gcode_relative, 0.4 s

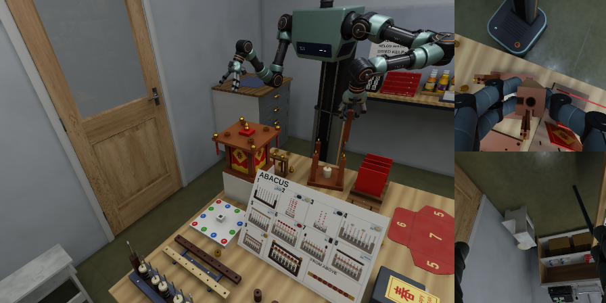R 542 -238 378, 56 0 -83, 0 100 0, 126, tips 0 -75 146, 12 74 147, -12 74 147. L 310 377 315, -27 -20 -94, -58 82 -1, 17, tips 0 17 145, 12 -16 147, -12 -17 146. Base. Camera 1302 937 795, -45 -73 -52, -82 56 -8

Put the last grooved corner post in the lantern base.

T2 G91 G1 X-0.5 Y0.2 Z-8.0 A0.0 B0.0 C0.0 S2.4
